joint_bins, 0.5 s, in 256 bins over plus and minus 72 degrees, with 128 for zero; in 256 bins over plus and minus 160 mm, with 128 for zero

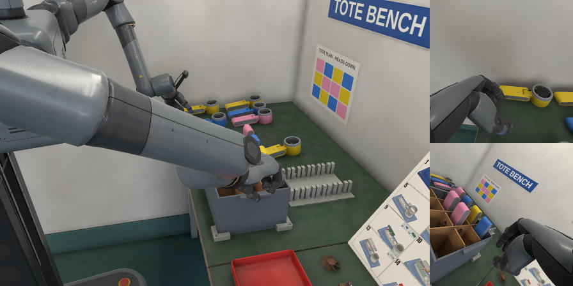R joints 17 116 -45 119 -118 -2 -140, 488 -329 964, 33 11 -94, 89 29 35, 18, tips 17 29 123, 25 64 124, 6 64 124, -13 41 66. L joints 95 71 -147 118 31 -63 -145, 522 411 846, 62 3 -79, 23 -96 14, 45, tips 17 -16 124, 26 -77 125, 6 -77 124, -13 -40 66. Torso joints 674. Base. Camera 205 -813 1403, 29 81 -50, 94 -34 -1

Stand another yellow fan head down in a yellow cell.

126 129 130 128 127 128 130 48 128 128 128 128 128 128 128 128 128 128 128 128 119 141 133 116 116 143 92 118 128 128 128 128 128 128 128 128 128 128 128 128 127 128 128 128
